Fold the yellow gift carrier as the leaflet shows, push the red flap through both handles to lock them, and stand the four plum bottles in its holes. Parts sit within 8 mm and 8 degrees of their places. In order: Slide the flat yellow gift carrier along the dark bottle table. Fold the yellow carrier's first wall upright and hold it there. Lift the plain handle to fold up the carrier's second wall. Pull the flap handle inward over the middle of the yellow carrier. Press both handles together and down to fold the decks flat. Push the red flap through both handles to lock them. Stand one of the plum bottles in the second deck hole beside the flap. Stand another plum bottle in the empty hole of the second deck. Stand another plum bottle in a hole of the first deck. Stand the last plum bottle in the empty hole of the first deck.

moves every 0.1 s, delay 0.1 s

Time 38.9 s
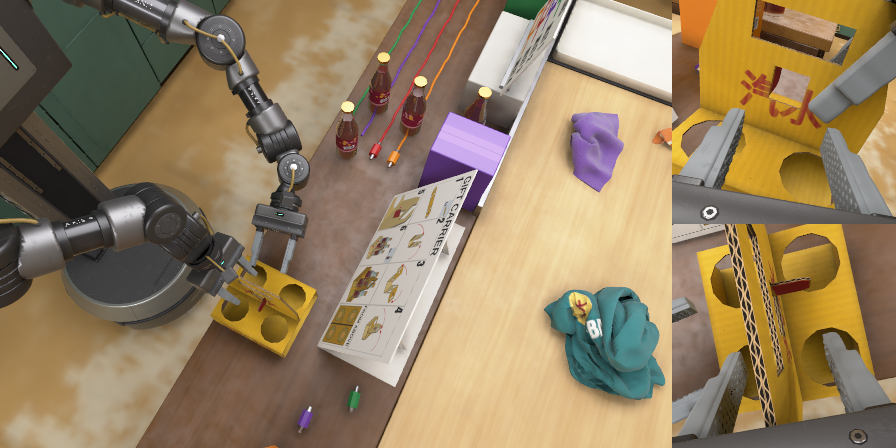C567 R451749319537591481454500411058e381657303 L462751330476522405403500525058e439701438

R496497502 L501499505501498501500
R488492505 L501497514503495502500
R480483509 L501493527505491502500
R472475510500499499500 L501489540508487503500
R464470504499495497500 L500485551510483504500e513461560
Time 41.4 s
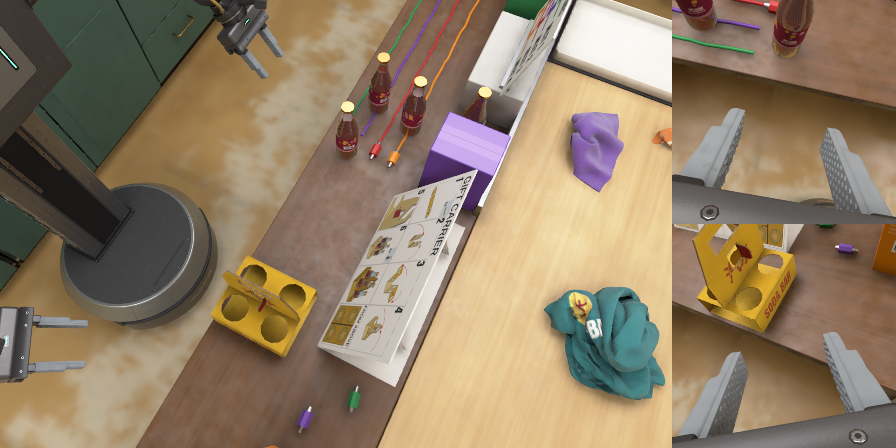C567 R391714285576564510514500401058e284657248 L463723442550582474454500411058e424650519

hold
B501500500
B508500500
B522500500
B537500501
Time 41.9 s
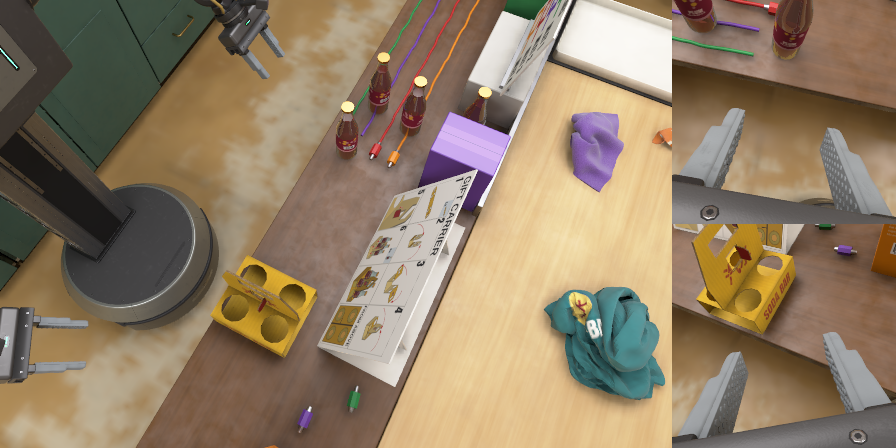C567 R392714284576564510514499401058e285657248 L464723441550582474454500411058e426650518

B549500502
B555500502
B558500501
B553500501
B545500501
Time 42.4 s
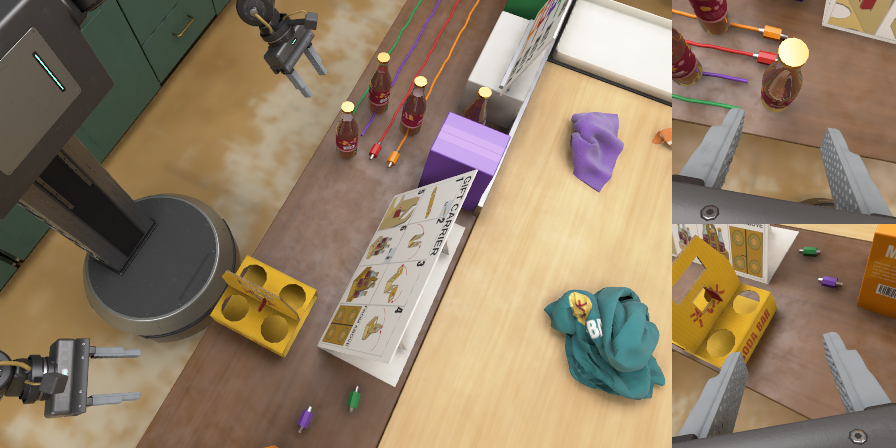C567 R421715270576564511514500401058e314657233 L493724427550583474454500411058e454650504

B532500500
B517500500
R496498502
hold
hold
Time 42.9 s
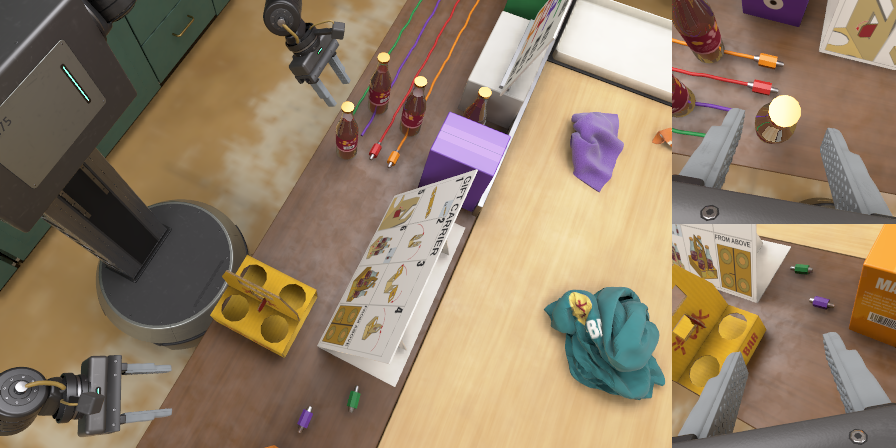C567 R429714267576564511514500401058e322657229 L500724423550583474454500411058e461650500

hold
hold
hold
hold
hold
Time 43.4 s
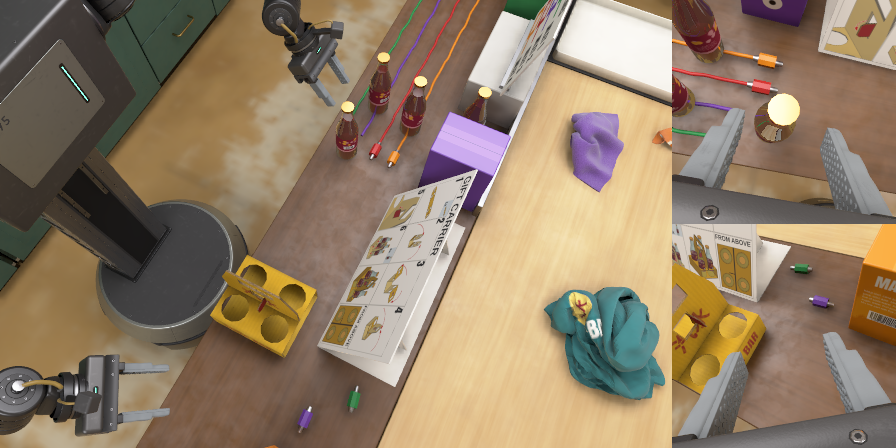C567 R428714267576564511514500401058e322657229 L500724423550583474454500411058e461650500

hold
hold
L503507498
L506514496
L508520495
